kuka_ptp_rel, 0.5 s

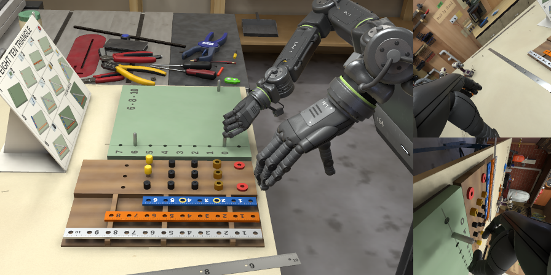R joints 69 93 -104 136 -11 -21 19, 433 -295 74, 77 -26 -58, 32 95 0, 13, tips 15 21 91, 14 57 92, 5 37 58, -9 34 51, -19 34 46. L joints 162 63 -132 106 102 -77 36, 471 319 393, 0 0 -100, -100 0 0, 81, tips 13 10 103, 18 -89 104, 3 -90 105, -11 -90 102, -24 -88 86. Torso joints 769. Base. Camera 710 879 829, -16 -82 -54, -98 17 3

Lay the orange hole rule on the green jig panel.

R: PTP_REL {A1 -0.04, A2 0.28, A3 0.27, A4 0.17, A5 0.64, A6 0.12, A7 -0.55}
R: GRIP(13.2)
R: SET_middle({middle_x 0.0, middle_y -0.4, middle_z 2.4})
R: SET_ring({ring_x 0.2, ring_y 0.1, ring_z 3.7})
R: SET_little({little_x 1.0, little_y -0.6, little_z 2.9})
